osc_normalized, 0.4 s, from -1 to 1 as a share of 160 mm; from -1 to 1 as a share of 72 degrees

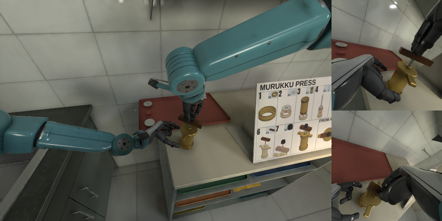R 476 -157 167, -1 1 -100, 64 -77 -1, 16, tips 16 30 124, 23 61 125, 6 62 125. L 484 -115 56, -22 -88 -42, -97 25 -1, 52, tips 15 -1 124, 15 -93 125, 6 -43 74. Base. Head -10 40. Camera 184 -15 455, 75 -13 -64, -17 -98 0

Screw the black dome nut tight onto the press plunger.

[-0.007, 0.005, -0.001, -0.003, 0.002, 0.660, 0.97, 0.000, 0.000, 0.000, 0.000, 0.000, 0.000, 0.000, 0.000, 0.000, 0.000, 0.000, 0.000, 0.000, 0.000, 0.000, -0.09, 0.000, 0.000, 0.000, 0.000, 0.000, 0.000, 0.000, 0.000, 0.000, 0.000, 0.000, 0.000, 0.000, 0.000]
